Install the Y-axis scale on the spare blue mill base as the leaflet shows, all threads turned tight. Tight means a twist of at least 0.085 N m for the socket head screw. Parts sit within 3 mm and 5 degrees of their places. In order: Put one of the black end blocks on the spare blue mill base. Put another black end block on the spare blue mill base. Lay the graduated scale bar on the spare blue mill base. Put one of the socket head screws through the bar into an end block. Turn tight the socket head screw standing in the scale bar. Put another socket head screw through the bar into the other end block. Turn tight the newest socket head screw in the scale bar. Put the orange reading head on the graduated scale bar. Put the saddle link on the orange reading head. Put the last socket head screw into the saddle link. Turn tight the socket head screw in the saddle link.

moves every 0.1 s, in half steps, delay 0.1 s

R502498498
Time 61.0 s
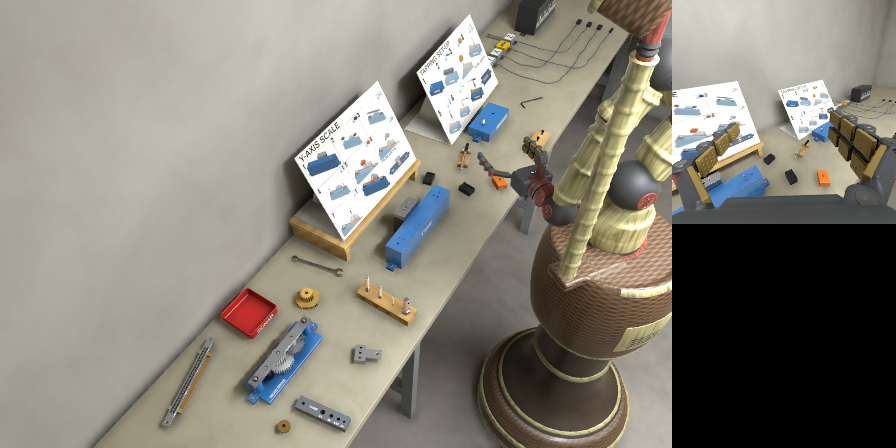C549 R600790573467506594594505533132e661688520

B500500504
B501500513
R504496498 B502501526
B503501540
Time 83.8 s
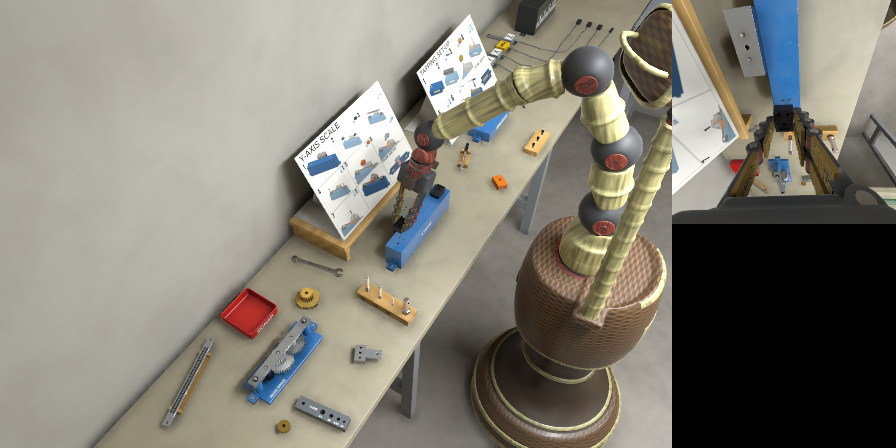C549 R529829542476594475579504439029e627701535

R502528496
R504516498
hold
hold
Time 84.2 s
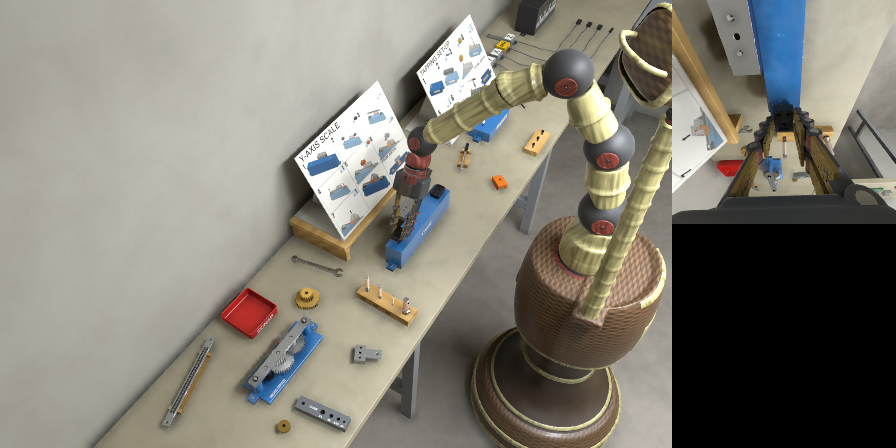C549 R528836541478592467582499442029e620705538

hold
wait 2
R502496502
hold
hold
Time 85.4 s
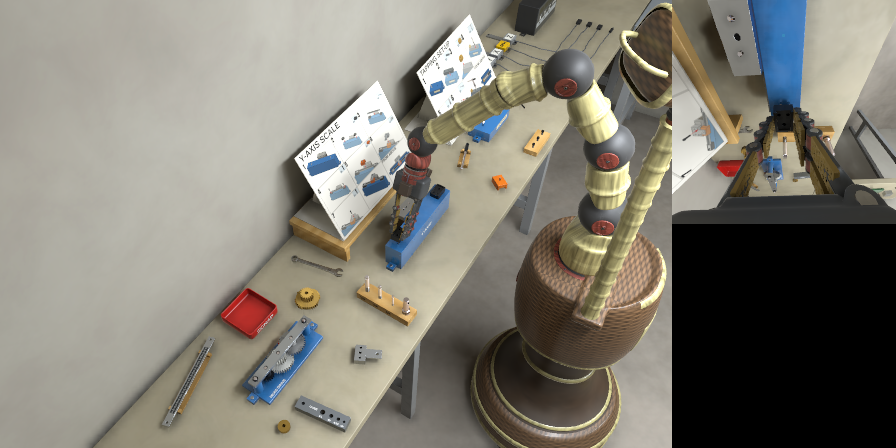C549 R528836540478592467582499442029e620705538

R504518498
R504518500
R504514502
hold
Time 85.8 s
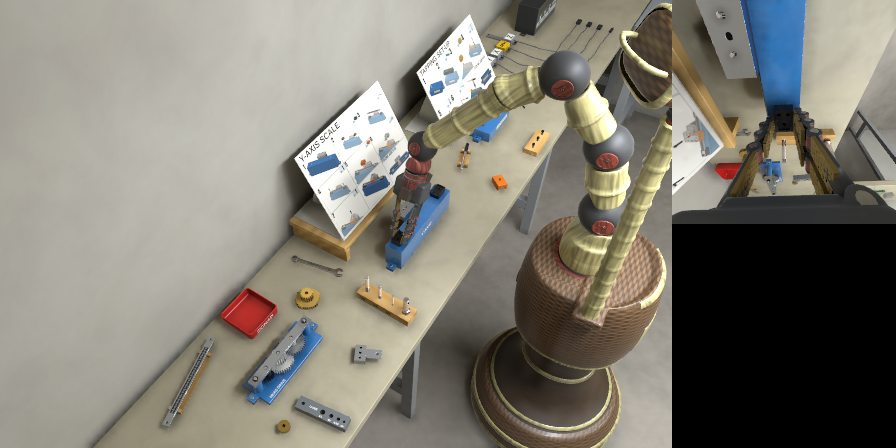C549 R528839540478592467582499442029e618706538

R504500500
hold
hold
R504496500500500500511
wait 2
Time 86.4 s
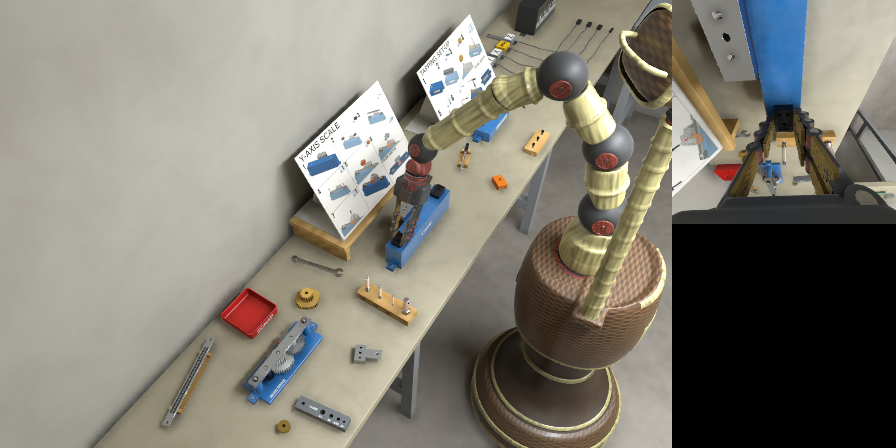C549 R528841540478592467582499442029e618706538

hold
R502494502
hold
hold
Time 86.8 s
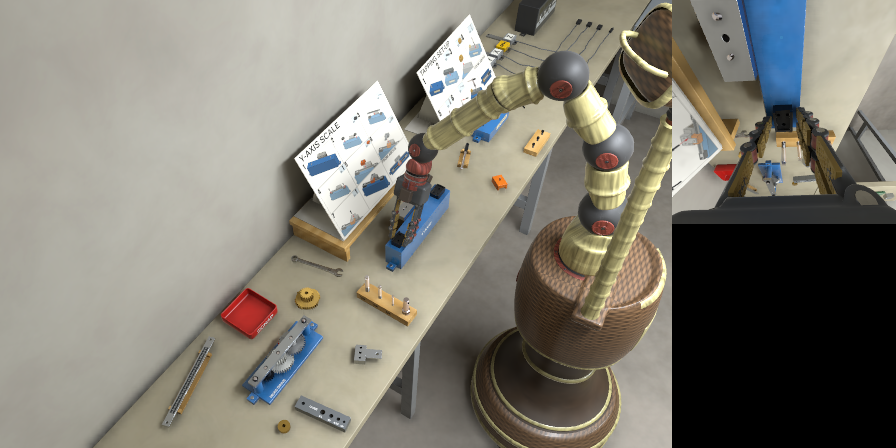C549 R528840540478592467582499442040e618706538

hold
hold
R504476500
R502454498500502500500
R498432496502514498500
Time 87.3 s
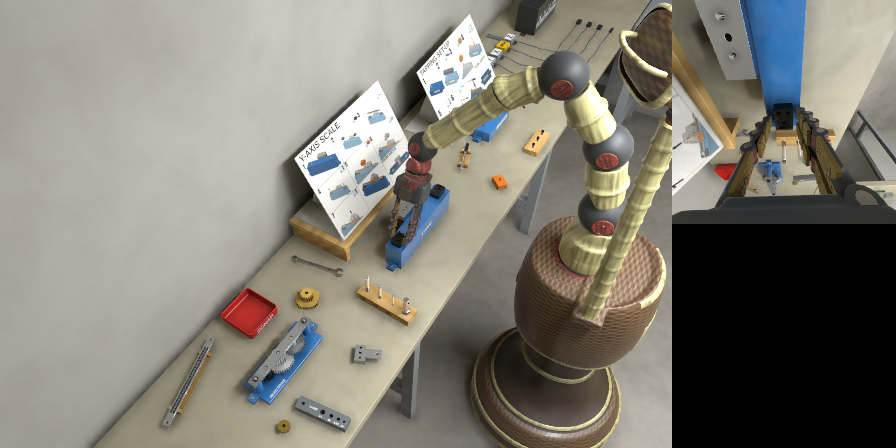C549 R528836540478592467581499442040e620705538

R495430489504530496500
R490444483506550497500
R484468476506564497500
R483484474504572500500
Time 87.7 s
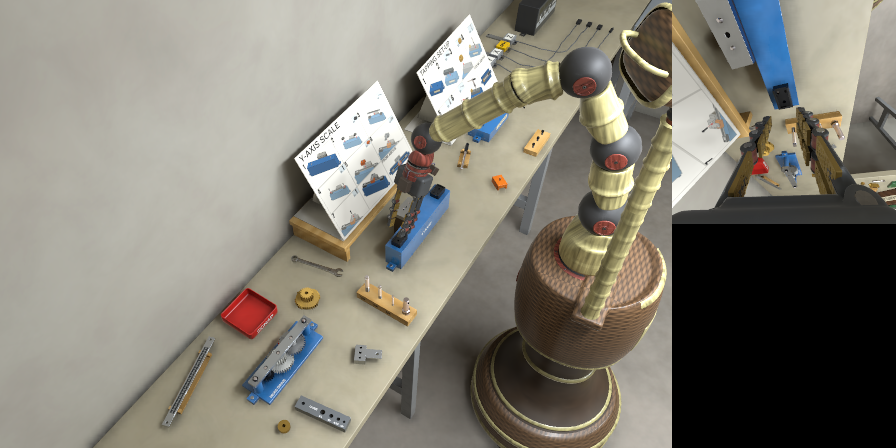C549 R526826537472594479560500420040e629700532

R480488476502572502500
R484490478499570506500
R486488480499564508500
R490490483499552508500
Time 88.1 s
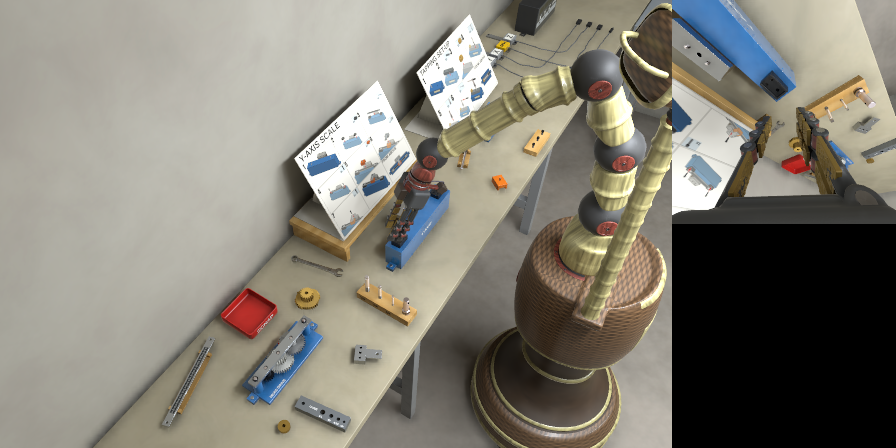C549 R522825532463593496516503401040e632699527

R493490487497538508500
R497494494497522506500
hold
hold
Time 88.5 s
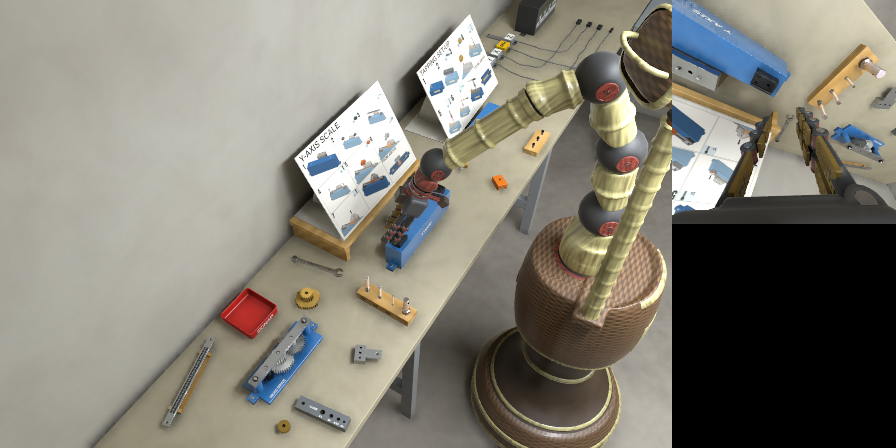C549 R520824530460592503499503400040e633699525

hold
B500501500
B500504500
B501510500
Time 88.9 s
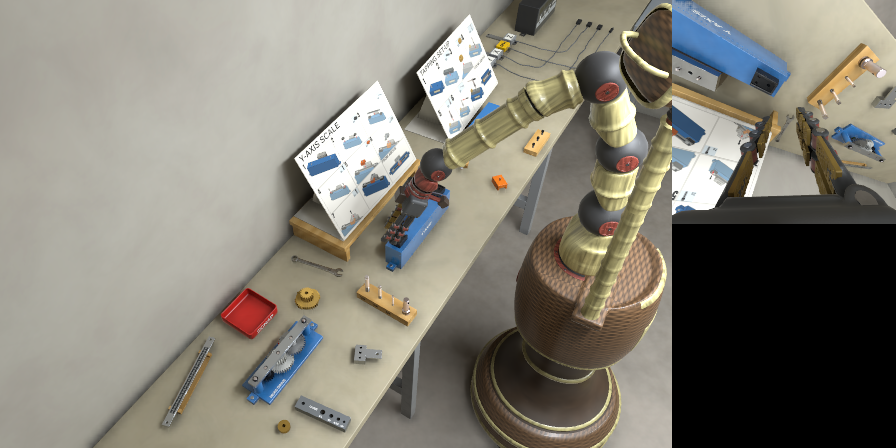C549 R520824530460592503498502400040e633699525

B502517500
B502524500
B502530500
B503536500
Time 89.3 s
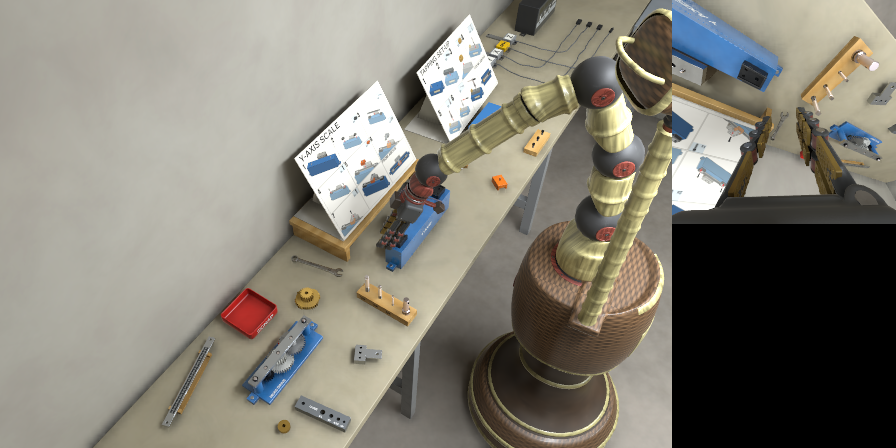C549 R515824523460592503499502400040e628699518

B504541500
B504546500
B504551500
B504556500
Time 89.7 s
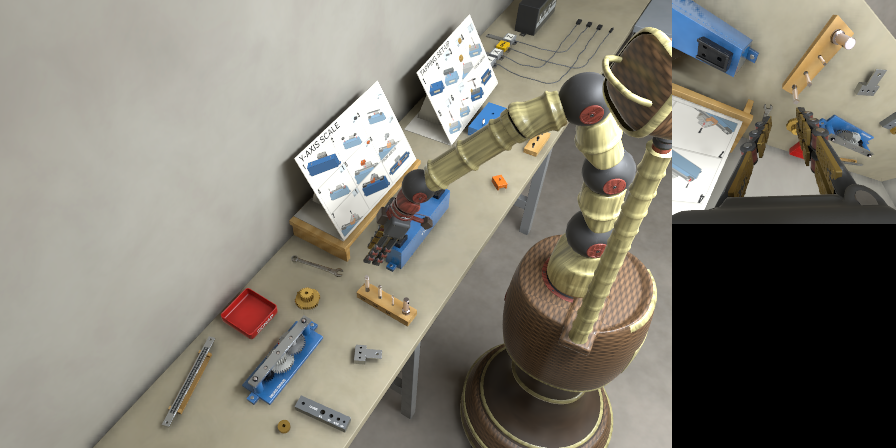C549 R505824508460592503499502400040e617699503

B505560500
B505564500
B506567500
B506570501
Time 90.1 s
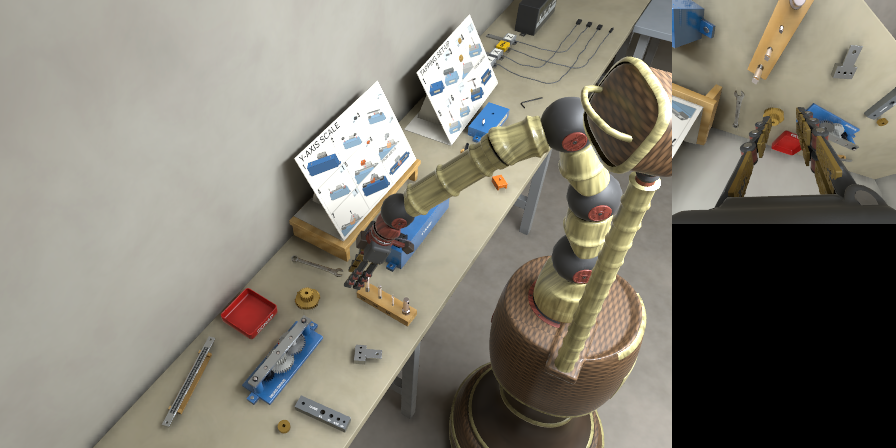C549 R490824487460592503499502400040e603699482

B506571501
B506572500
B506573500
B506574500
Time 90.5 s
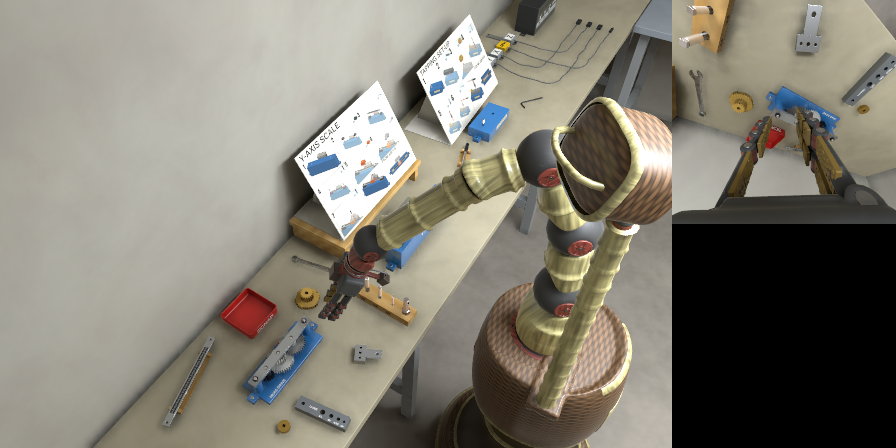C549 R476824466460592503499502400040e591699464

B506573500
B506572500
B506570501
B505568501
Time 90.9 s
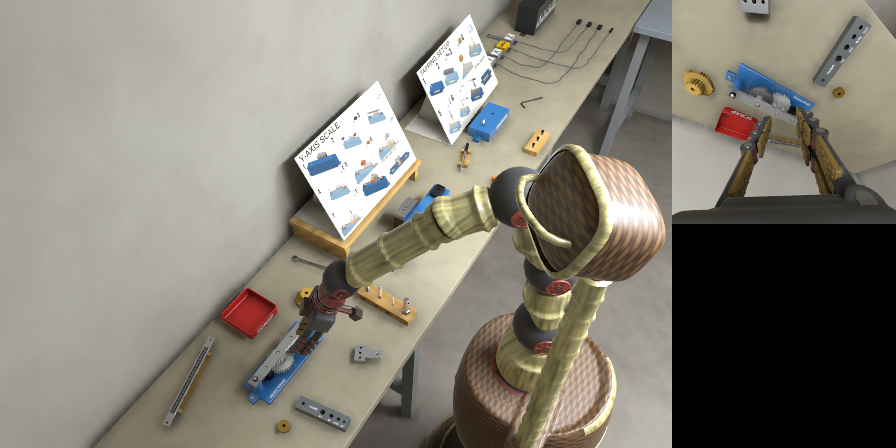C549 R459824442460592503499502400040e574699440

B505565500
B505562500
B505558500
B505554500
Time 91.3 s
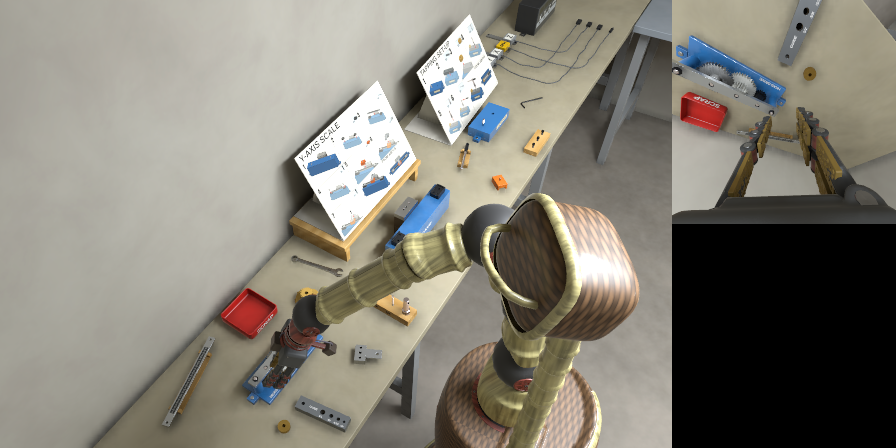C549 R443824418460592503499502400040e556699414

B504549500
B504544500
B503538500
B503533500
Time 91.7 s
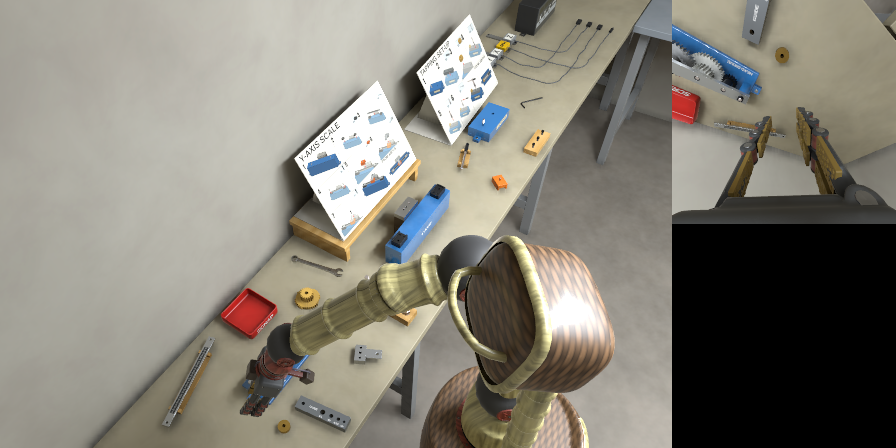C549 R433824405460592503499502400040e547699402

B502527500
B502521500
B501514500
hold
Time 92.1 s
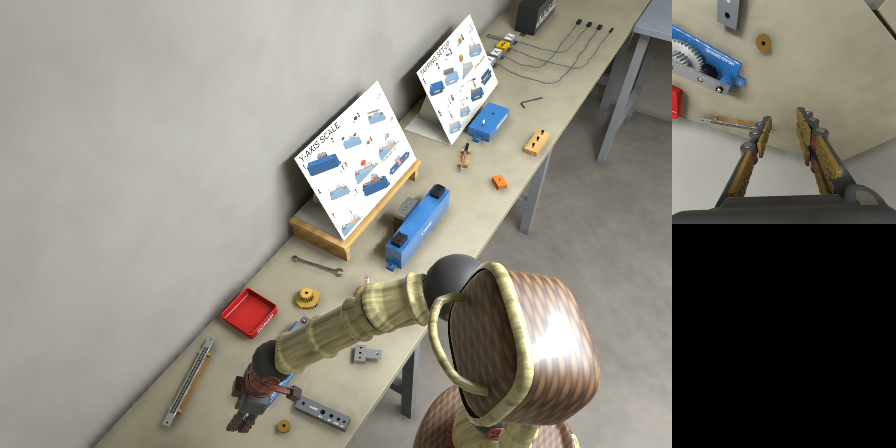C549 R427824396460592503499502400040e541698392

hold
hold
hold
hold
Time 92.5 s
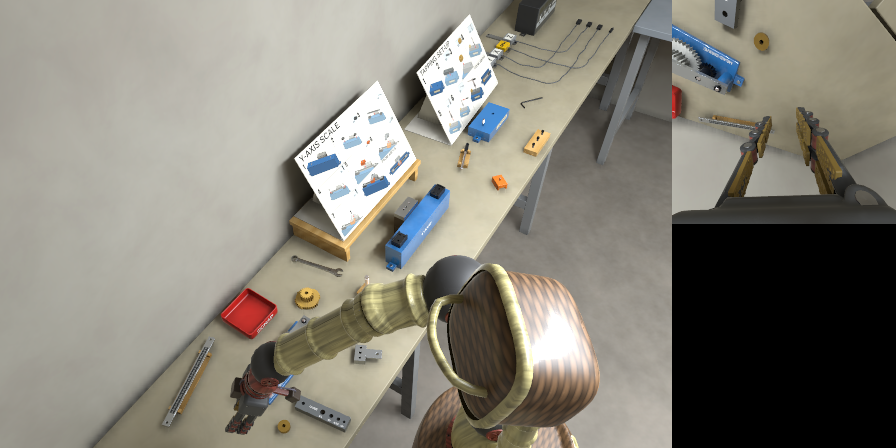C549 R427824396460592503499502400040e540698391

hold
hold
hold
R502496504500502500500
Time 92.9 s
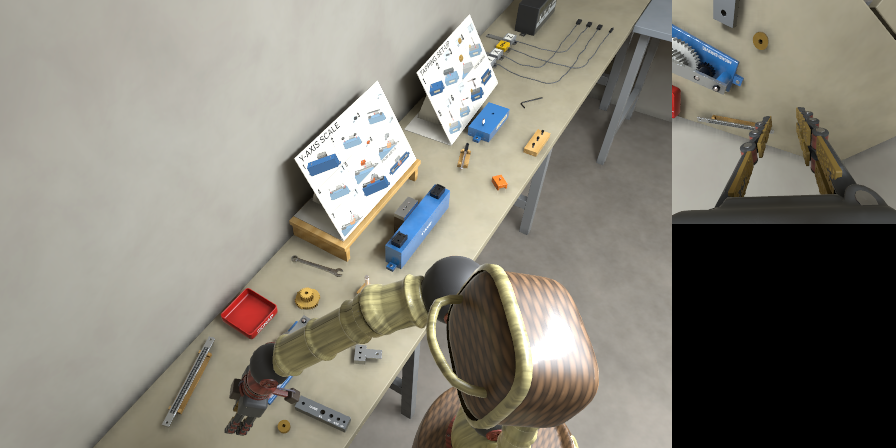C549 R427824396460592503499502400040e540699391

R488496517496512502500
R468494533490526501497
R448490553484542502500
R433488568480554502500
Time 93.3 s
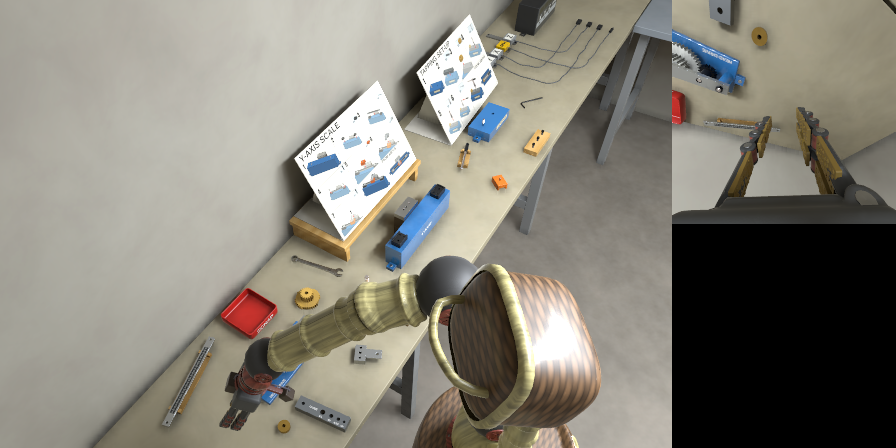C549 R423824400460592503487498401040e537699392

R428490577478562504500
R423492581475566506500
R425494581475568506500
R423494581475570506500
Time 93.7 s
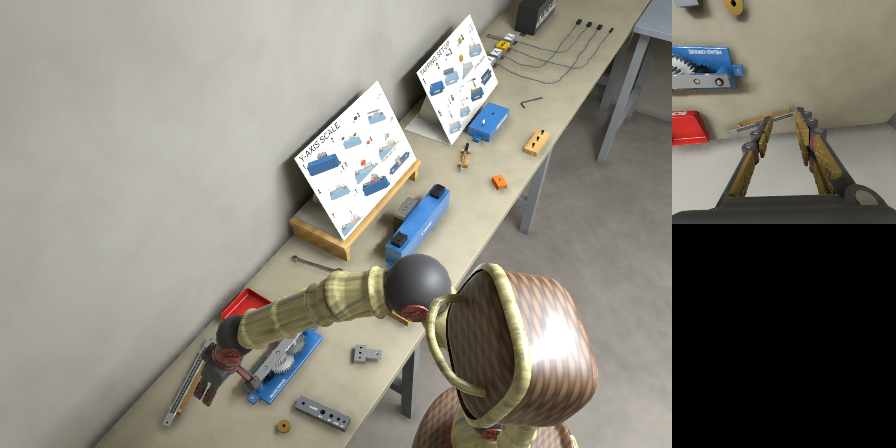C549 R405823417461592506442480421037e522705398

R423498581475572506500
R424504579475572506500
R432522573472574499500
R441540562471576491500
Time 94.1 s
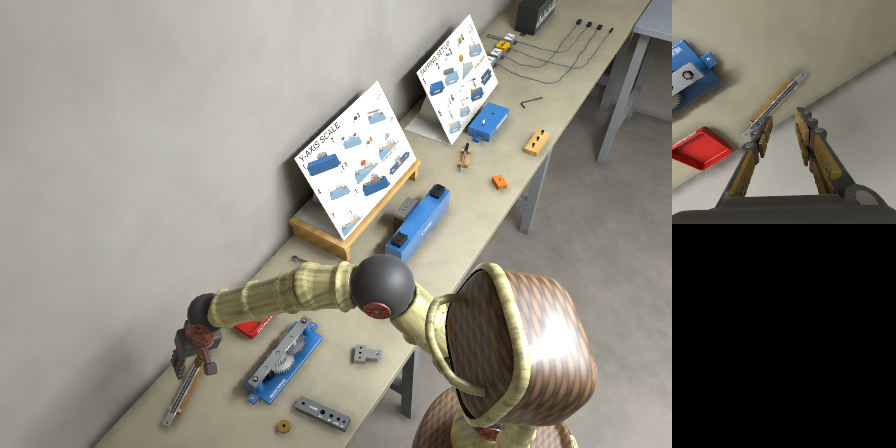C549 R391824431462592508415469457037e511711403

R459562546472572479500
R475574528475566469500
R488580517479558466500
R495576512485552466500
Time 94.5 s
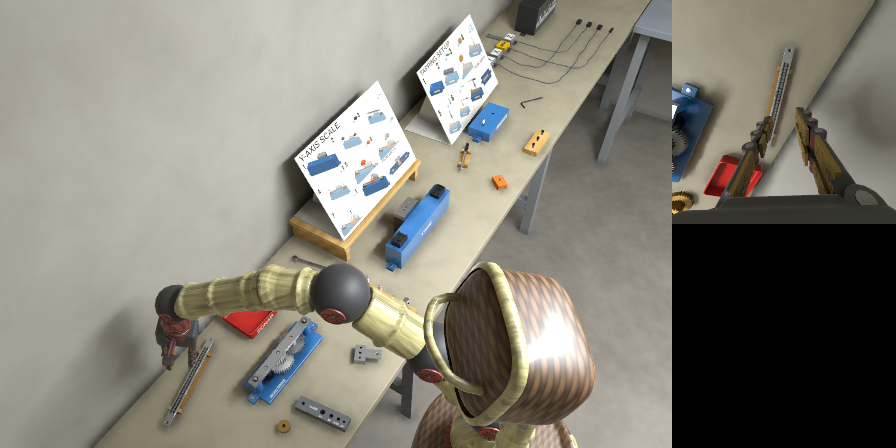C549 R383839440486599503402486513037e488731412

R501566506491536475500
R502550502495522485500
R504532500499508494500
R504522500
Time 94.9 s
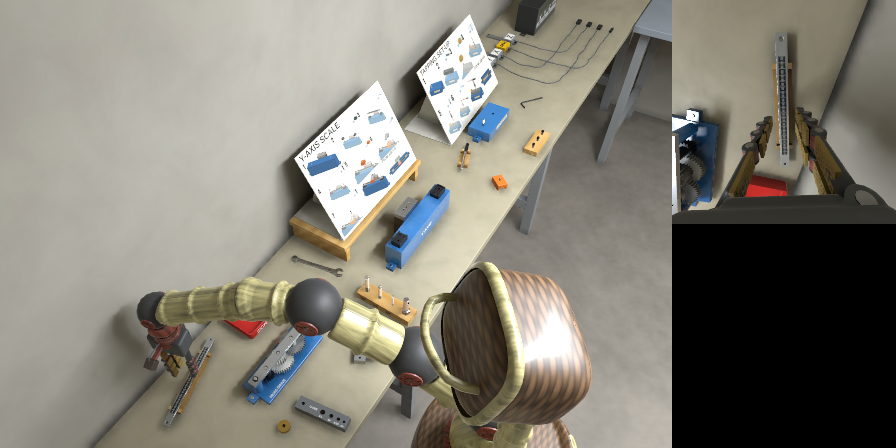C549 R382851441500600500405500531037e478743414

R504512500
hold
hold
hold
hold
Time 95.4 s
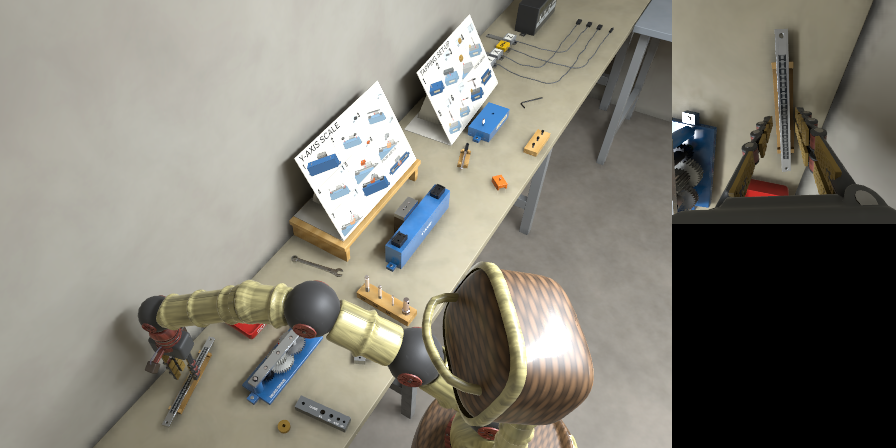C549 R383853441500600500405500531037e478744414

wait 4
R502512498498502500500
R500530496
R500540496
R500532498
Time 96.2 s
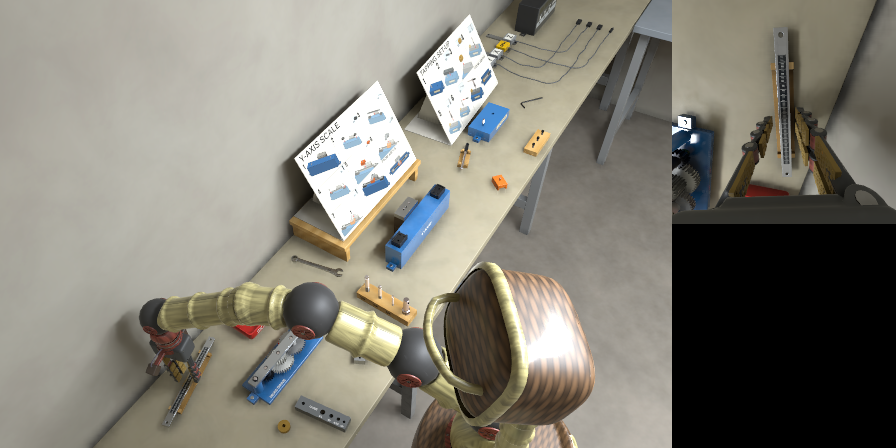C549 R382857440500600500405500532037e477746415

R504516500
hold
R504494500
R504494500500500502472
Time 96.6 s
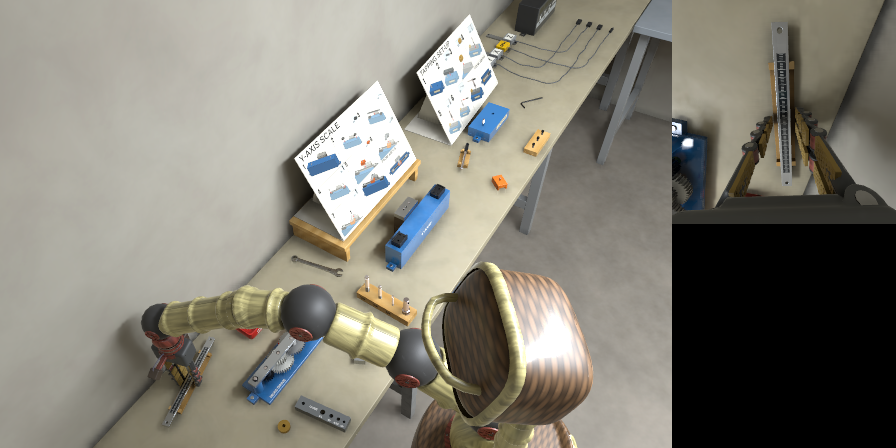C549 R382861440500600500405500532037e476748415

hold
R502496500
hold
hold
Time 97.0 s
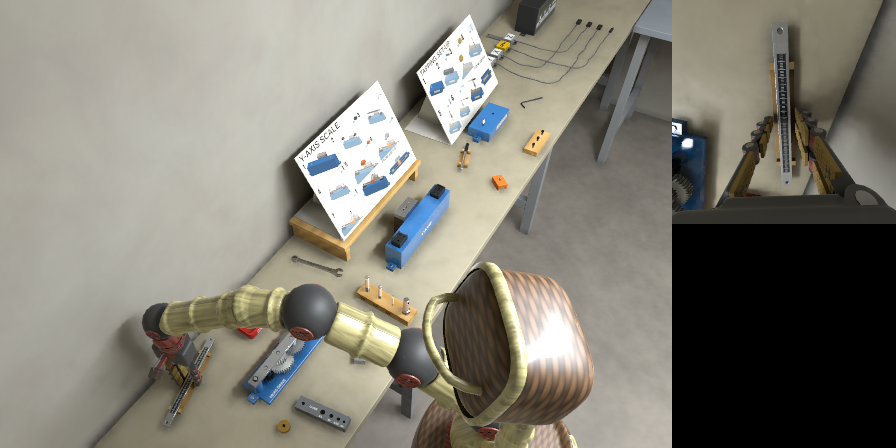C549 R382861440500600500405500532031e476747415

hold
hold
hold
hold
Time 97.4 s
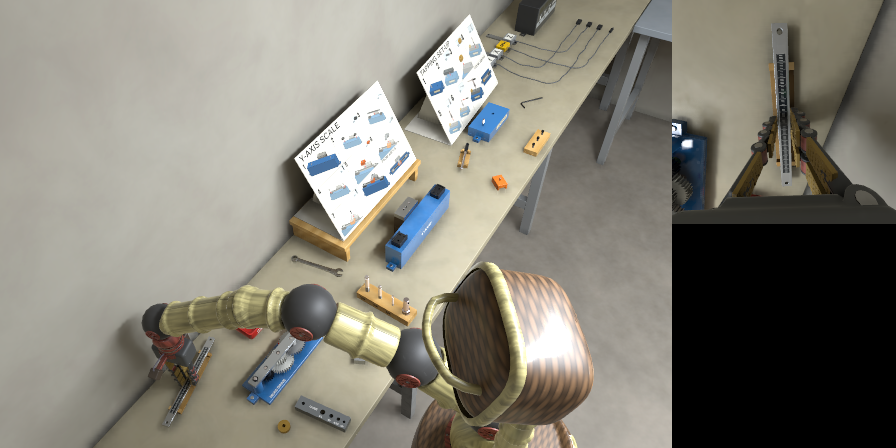C549 R382861440500600500405500532019e476747415

hold
R504494500
R504482500
R504468500
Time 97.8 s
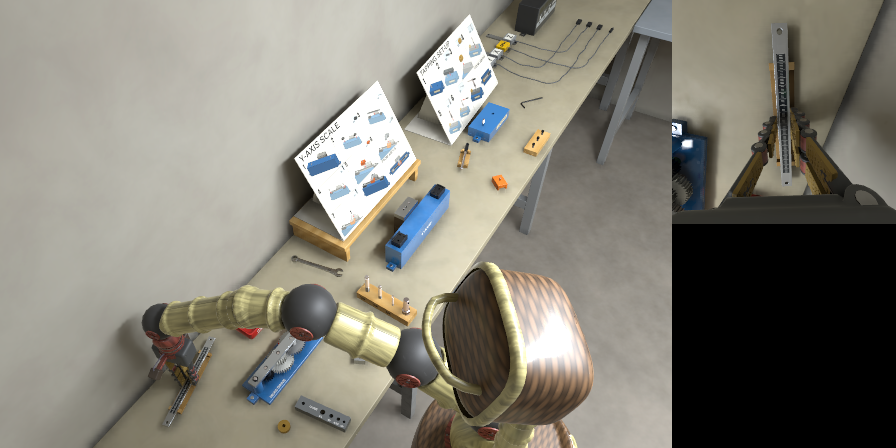C549 R382861440500600500405500532019e476747415

R502452500
R504448500
R502452502
R504466502
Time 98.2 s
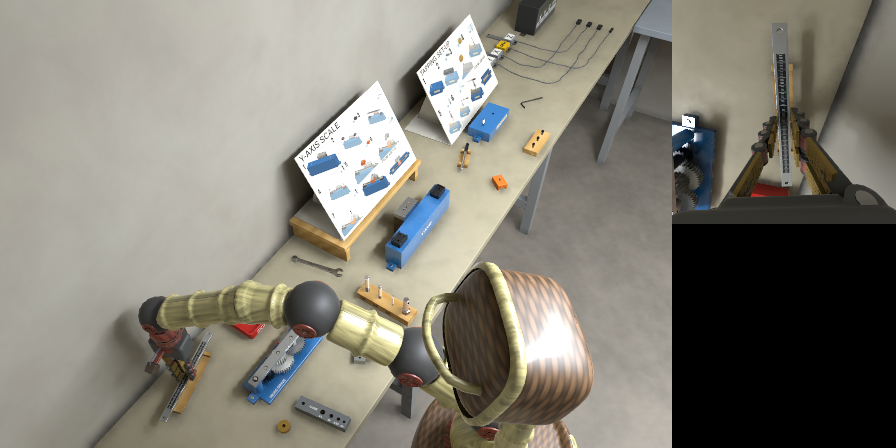C549 R382852440499600500405500532019e478744414

R504482500
hold
hold
R502496500
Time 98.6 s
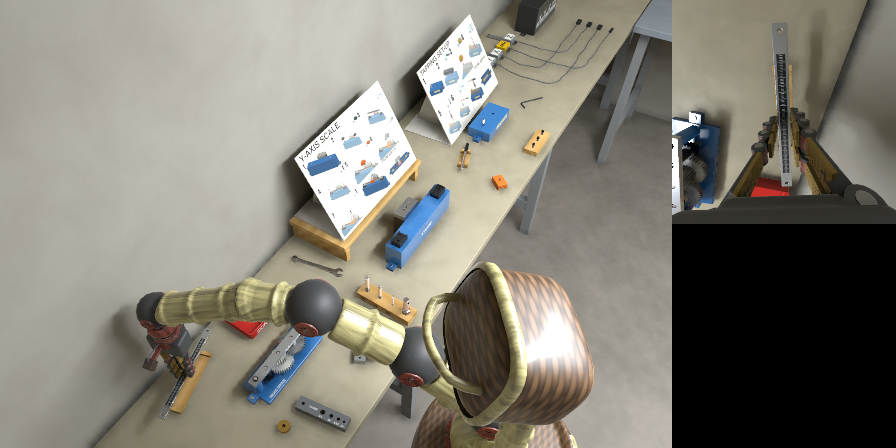C549 R382850440500600500405500532019e479743414

hold
R504482502502500502500
R508460505503500506500
R511428507505498513500
R515402508504496517500
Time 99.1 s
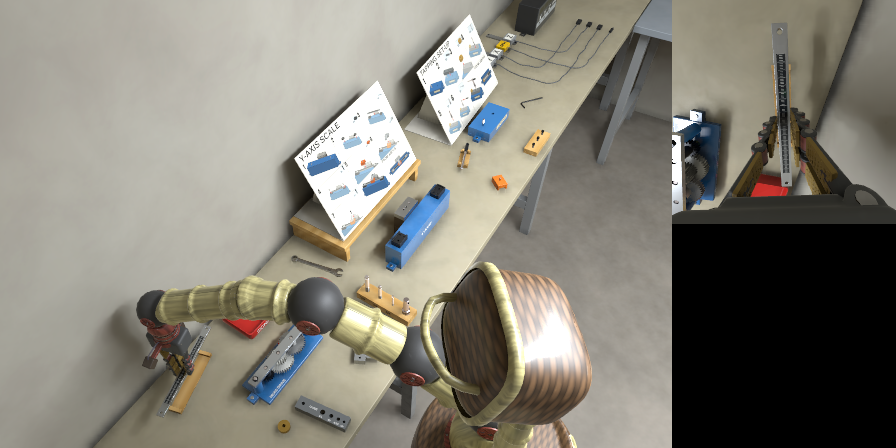C549 R382845440497600501405497532019e480740414

R521386514506494519500
R530384521506496519500
R545398535508498517500
R565420549509498515500
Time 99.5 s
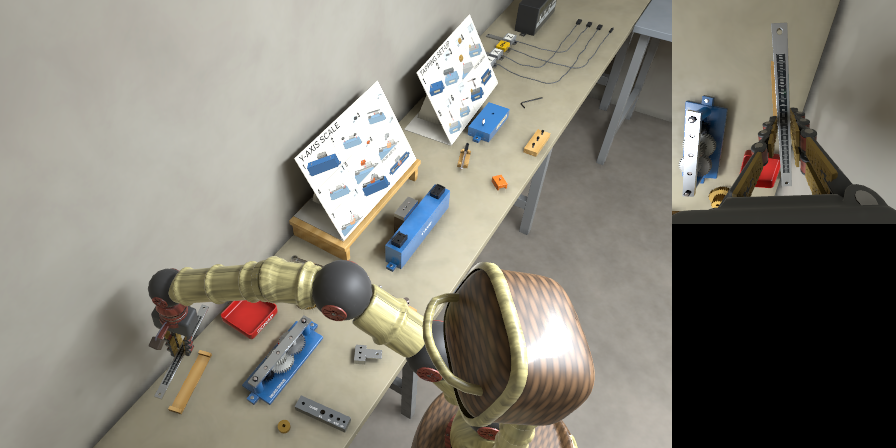C549 R387824444484599505406483528019e493725412

R582446563509500511500
R593470570507502507500
R597484574508504505500
R597492574508504505500
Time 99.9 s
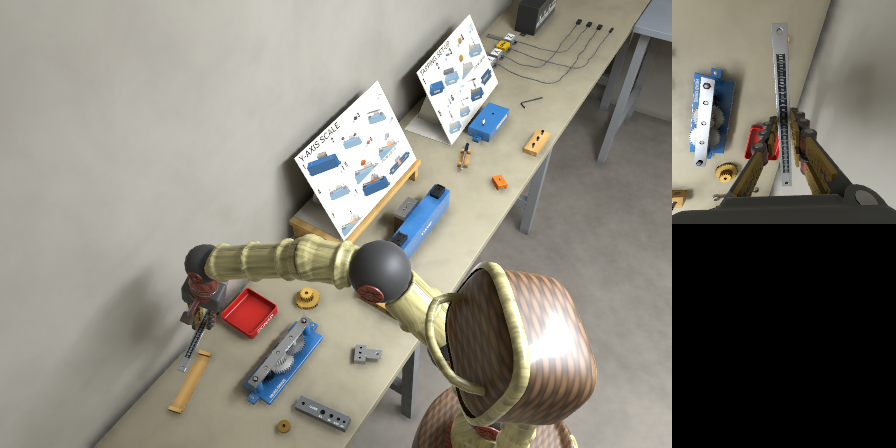C549 R403815456476597511407474527019e511713412

R597492572508504505500
R597492572508506505500
R599492572506506503500
R597494572506506503500
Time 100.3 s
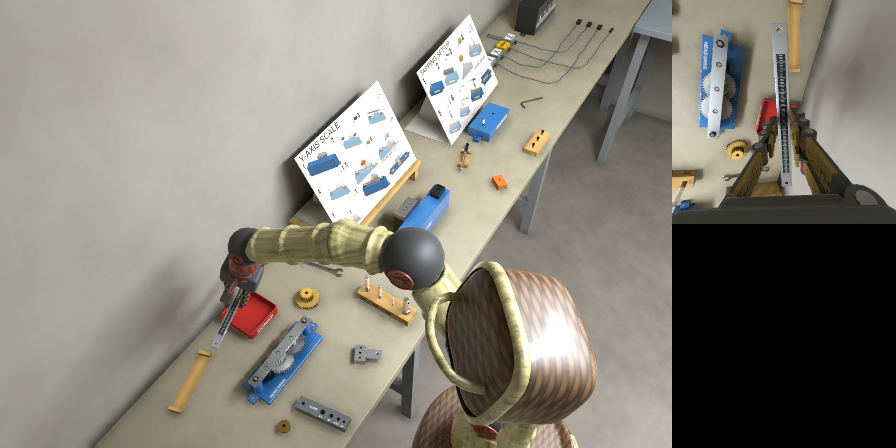C549 R422814471472595516410469529019e525706413

R597494574506506501500
R597496574506506501500
R597494574504508498500
R599496572504508496500
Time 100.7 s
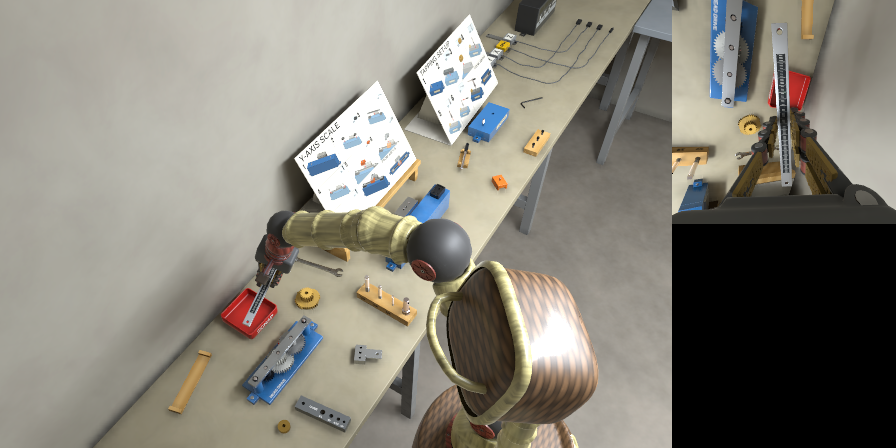C549 R444814487472594520411466532019e538702414

R599496572504508496500
R599498572504510496500
R597496572504510496500
R597498572503510494500
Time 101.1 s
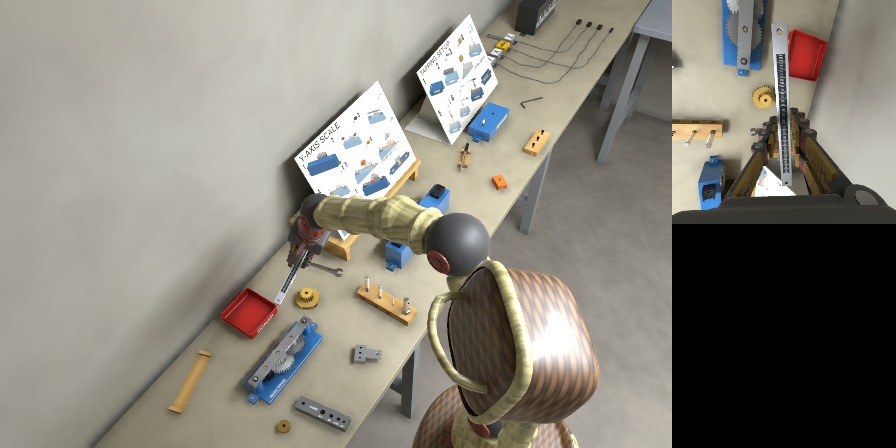C549 R463814502475594524413467536019e545701416

R597496572503508494500
R597496572505510494500
R597496572504510496500e516498524
R597496570502508496500e515500530
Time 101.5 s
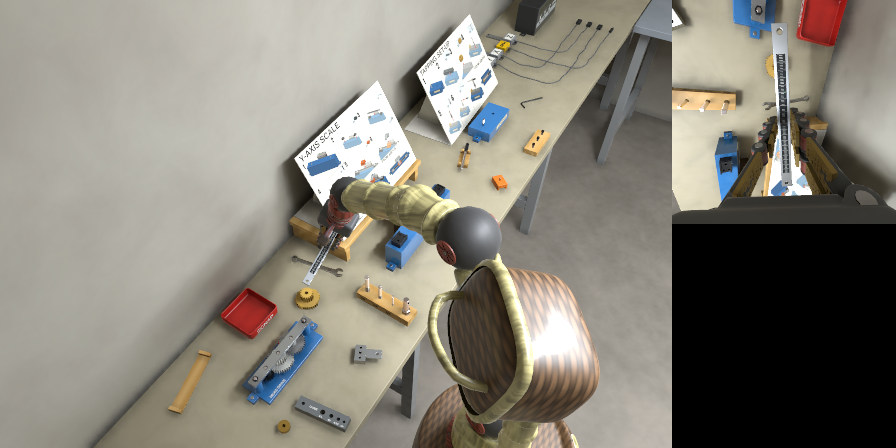C549 R483814516478594527414469541019e549701419

R597496572498508496500
R595500572496508496500
R595500572496508498500
R595500570494506497500
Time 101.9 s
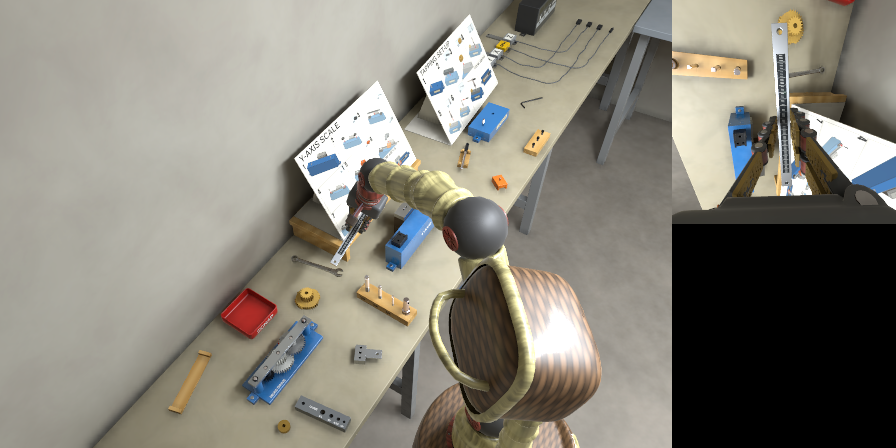C549 R499814529481595526416471545019e552701424

R598500568494506497500
R598500568494506497500
R598502568494508495500
R596500568492508495500
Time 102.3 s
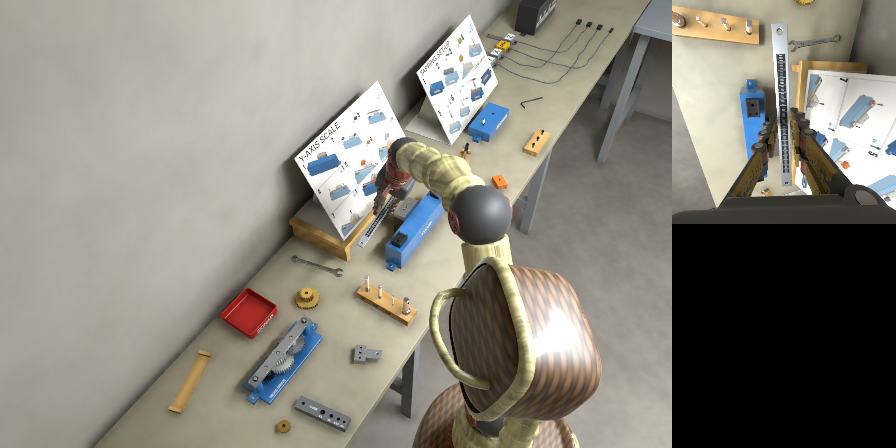C549 R519815543483596522417474550019e556704434

R594508568492506497500
R592518568490506499500
R579542556488504499500
R556564538486502501500
